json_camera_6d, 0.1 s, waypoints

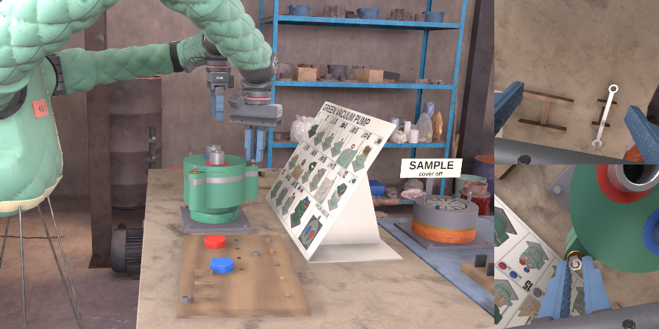R 17 -20 1180, -3 97 22, -94 -11 32, 14. L -86 -141 1449, -3 97 22, -17 -22 96, 110. Camera 389, 3 -98 -22
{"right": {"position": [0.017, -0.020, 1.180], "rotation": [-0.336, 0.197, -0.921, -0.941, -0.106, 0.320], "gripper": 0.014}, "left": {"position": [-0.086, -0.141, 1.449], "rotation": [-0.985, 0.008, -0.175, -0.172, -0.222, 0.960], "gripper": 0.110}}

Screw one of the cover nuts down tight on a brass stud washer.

{"right": {"position": [0.018, -0.020, 1.180], "rotation": [-0.377, 0.192, -0.906, -0.925, -0.111, 0.362], "gripper": 0.008}, "left": {"position": [-0.086, -0.141, 1.449], "rotation": [-0.984, 0.003, -0.177, -0.174, -0.220, 0.960], "gripper": 0.110}}
